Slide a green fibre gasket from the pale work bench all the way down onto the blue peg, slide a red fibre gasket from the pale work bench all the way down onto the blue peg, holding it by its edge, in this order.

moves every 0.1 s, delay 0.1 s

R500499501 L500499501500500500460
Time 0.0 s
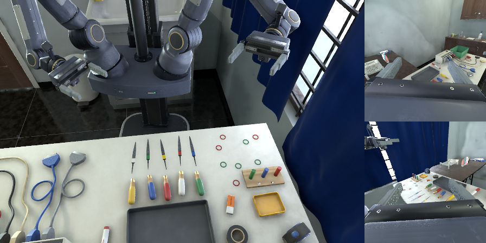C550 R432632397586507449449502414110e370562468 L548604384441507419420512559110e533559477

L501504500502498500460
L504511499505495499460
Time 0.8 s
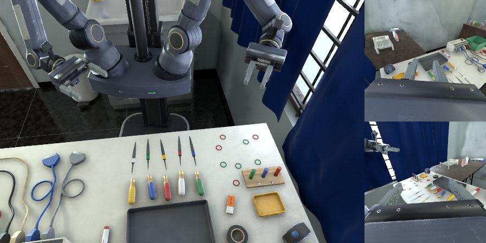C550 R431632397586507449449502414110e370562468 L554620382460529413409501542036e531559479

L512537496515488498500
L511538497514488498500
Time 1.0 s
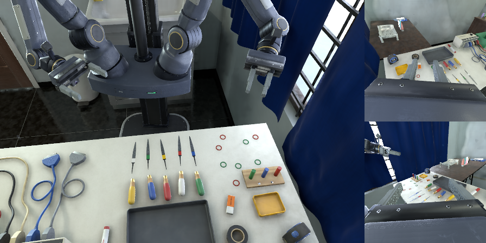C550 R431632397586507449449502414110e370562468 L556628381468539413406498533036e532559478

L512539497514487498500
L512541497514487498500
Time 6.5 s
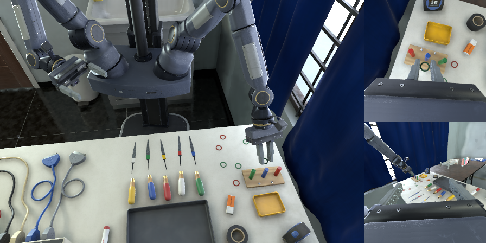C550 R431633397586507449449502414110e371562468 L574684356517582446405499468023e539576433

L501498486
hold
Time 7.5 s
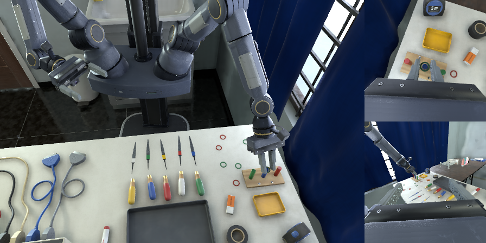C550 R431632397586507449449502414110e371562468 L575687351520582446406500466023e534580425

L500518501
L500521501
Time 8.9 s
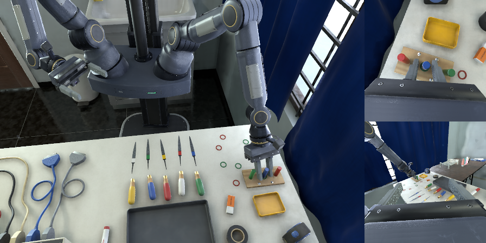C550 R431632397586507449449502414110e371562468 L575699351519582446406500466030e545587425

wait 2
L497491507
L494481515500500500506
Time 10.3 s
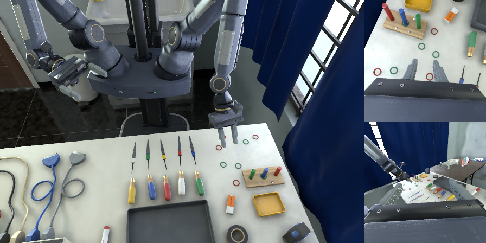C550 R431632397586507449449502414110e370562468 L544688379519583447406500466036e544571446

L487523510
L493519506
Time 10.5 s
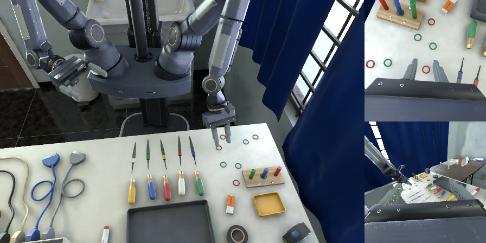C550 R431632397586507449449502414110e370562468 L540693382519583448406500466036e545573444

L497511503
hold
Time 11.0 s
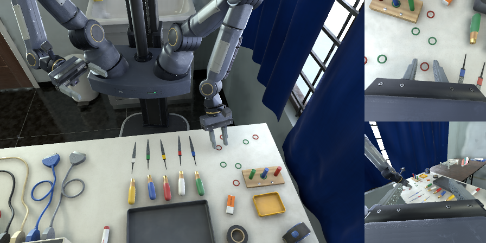C550 R431632397586507449449502414110e371562468 L539697383519583448406500466036e548578439

hold
L501499501
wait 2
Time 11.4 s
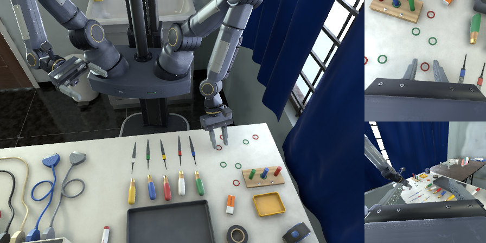C550 R431632397586507449449502414110e370562468 L539697383519583448406500466036e548578440

L500500501
hold
L500500501500500500492
L499504500
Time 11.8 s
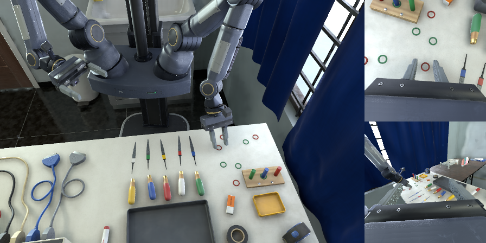C550 R431632397586507449449502414110e370562468 L539697383519583448406500466036e549578440

L499508500
L500508500
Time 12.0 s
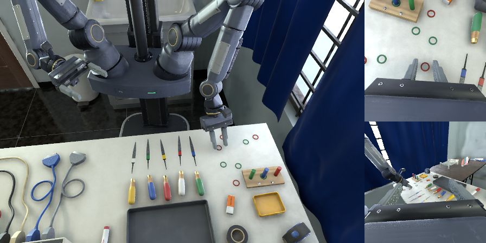C550 R431632397586507449449502414110e370562468 L539699383519583448406500466028e549578439

L500506500
L500504501
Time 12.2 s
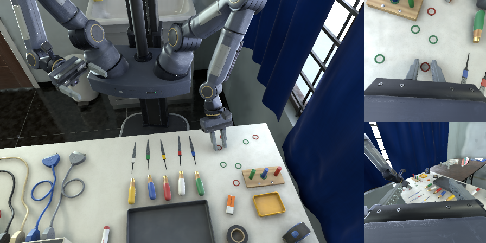C550 R431632397586507449449502414110e370562468 L539701383519583448406500466028e550581437

hold
L500500501
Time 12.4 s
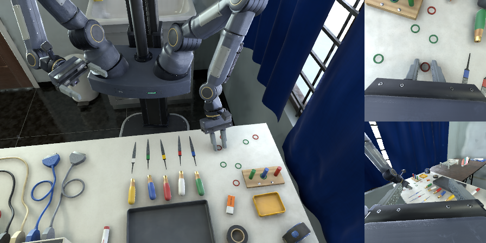C550 R431632397586507449449502414110e371562468 L539701383519583448406500466028e550581437

hold
L500500501500500500493
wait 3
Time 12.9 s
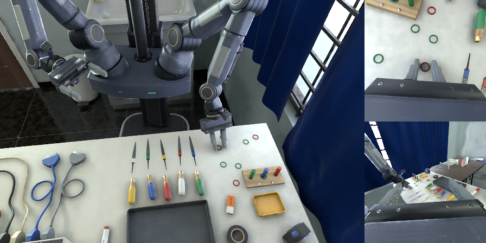C550 R431632397586507449449502414110e370562468 L539701383519583448406500466025e551581437

hold
hold
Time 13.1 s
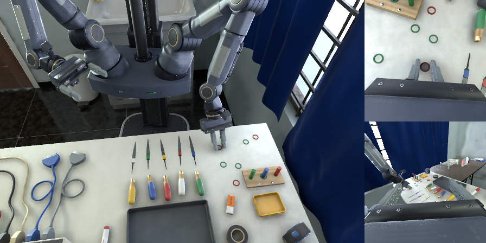C550 R431632397586507449449502414110e370562468 L539701383519583448406500466023e551581437

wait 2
L500488500
L501476499
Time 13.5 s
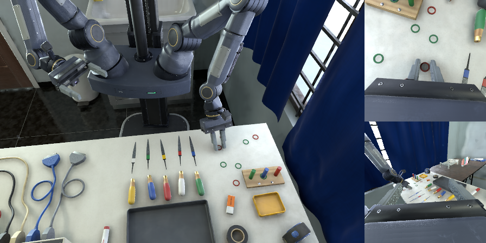C550 R431632397586507449449502414110e370562468 L539701383519583448406500466023e551581437

L505466496
L511465492
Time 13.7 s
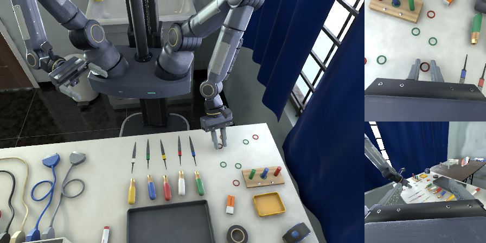C550 R431632397586507449449502414110e370562468 L539695382519583448406500466023e546574443

L521469482
L528479475
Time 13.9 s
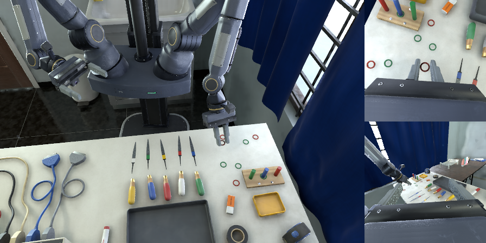C550 R431632397586507449449502414110e370562468 L541689381519583448406500466023e544571446

L529489474
L528496476
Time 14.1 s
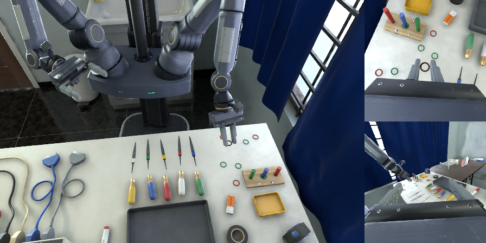C550 R431632397586507449449502414110e370562468 L547684375519583448406500466023e541569447

L526499478500500500500e472502472
L523499480e458502465
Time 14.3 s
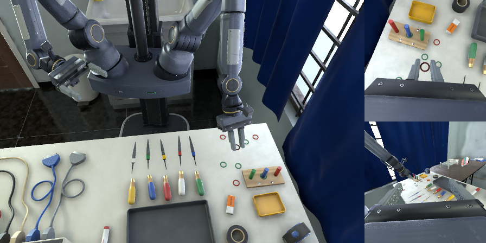C550 R431632397586507449449502414110e370562468 L553684370519583448406500466023e539569444

L519497482e460505468
L519497485e476508476
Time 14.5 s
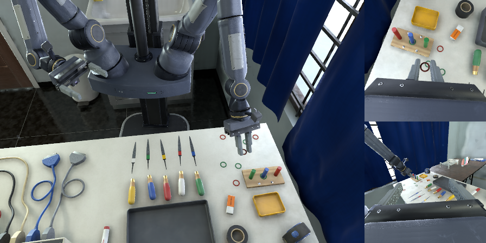C550 R432632397586507449449502414110e371562468 L558684366518584448406499466023e530570436

L520498486e485510480
L523499481e491514478
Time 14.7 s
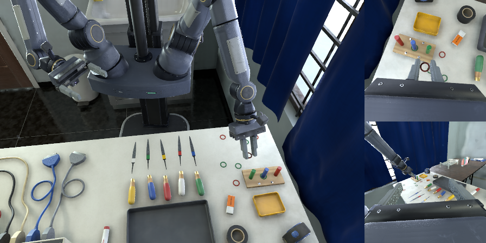C550 R431633397586507449449502414110e371562468 L562683362519583448406500466023e524571431

L528499476
L526499478
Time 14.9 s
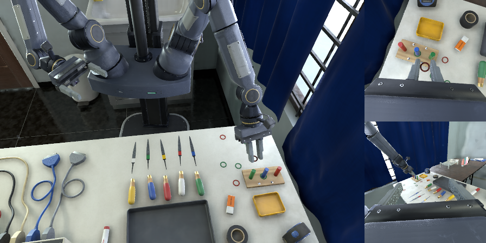C550 R431632397586507449449502414110e371562468 L568683357519583448406500466023e521576423

L520499484
L511499492
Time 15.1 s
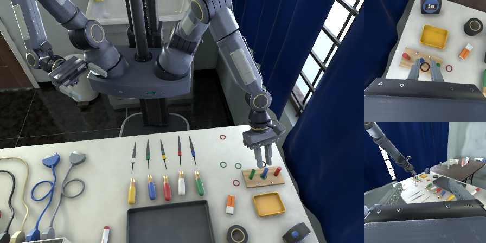C550 R431633397586507449449502414110e371562468 L572683353519583448406500466023e521578421

hold
hold
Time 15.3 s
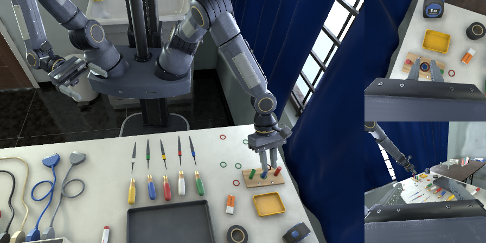C550 R431632397586507449449502414110e371562468 L575683351519583448406500466023e522580419

hold
L500502501
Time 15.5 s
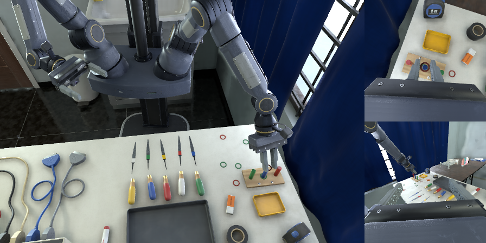C550 R431632397586507449449502414110e371562468 L575683351519583448406500466023e522580419

L500505501
L500507501
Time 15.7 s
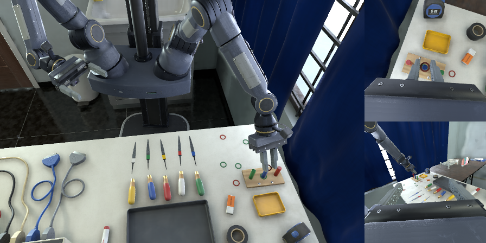C550 R431632397586507449449502414110e371562468 L575684351519583448406500466023e522581419

L499506501
L499507501
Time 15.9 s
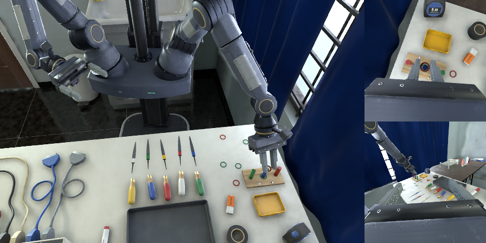C550 R431632397586507449449502414110e371562468 L575686351519583448406500466023e523581419

L500509501
L500513501
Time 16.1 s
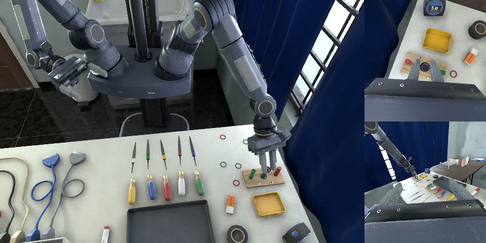C550 R431632397586507449449502414110e371562468 L575687351519583448406500466023e524582419

L500517501
L500520501
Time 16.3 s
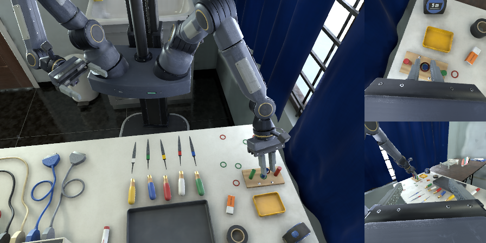C550 R431632397586507449449502414110e371562468 L575689351519583448406500466023e525583418

L500519501
L500513501
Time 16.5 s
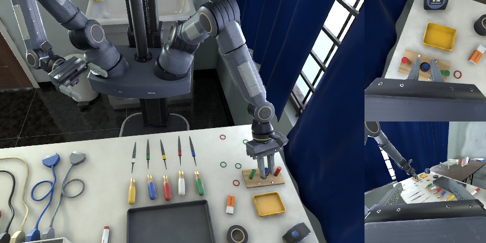C550 R431632397586507449449502414110e371562468 L575694351519583448406500466023e528585417

L499507501
L499503501
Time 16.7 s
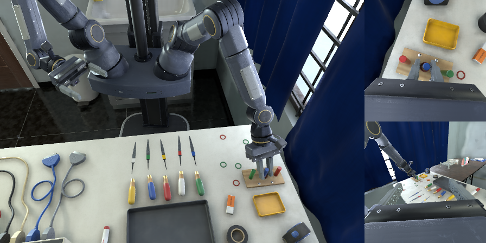C550 R432632397586507449449502414110e371562468 L575697351519583448406500466023e531587417

hold
hold
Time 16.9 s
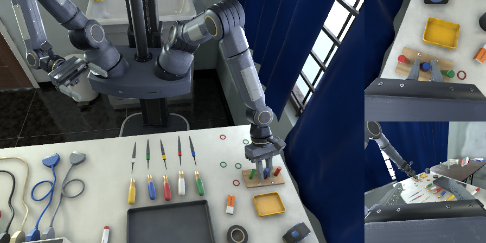C550 R431632397586507449449502414110e371562468 L575698351519583448406500466023e532587417

L500500501500500500507
hold
hold
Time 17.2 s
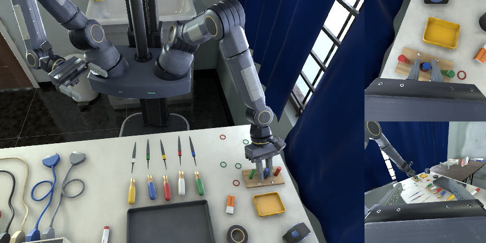C550 R431632397586507449449502414110e371562468 L575698351519583448406500466023e532587417

hold
hold
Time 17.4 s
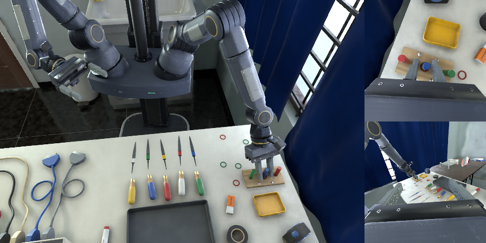C550 R431632397586507449449502414110e371562468 L575698351519583448406500466030e532587417

hold
L498493503
L497485507
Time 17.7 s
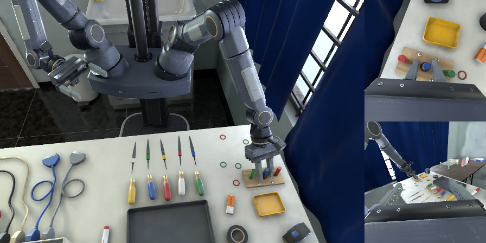C550 R431632397586507449449502414110e371562468 L575698351519583448406500466030e531587417

L496476512
L495470516
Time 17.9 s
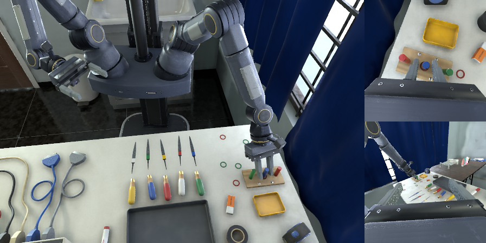C550 R432632397586507449449502414110e371562468 L575696352519583448406500466030e530585418

L493467519500500500530
L492466522
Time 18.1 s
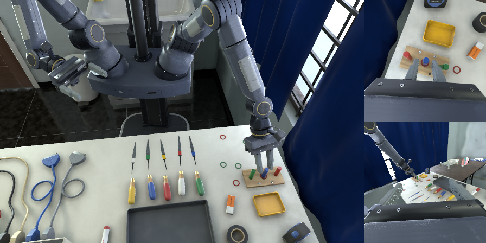C550 R432632397586507449449502414110e371562468 L573688356519583448406500466030e526577424

L491468525
L491470526
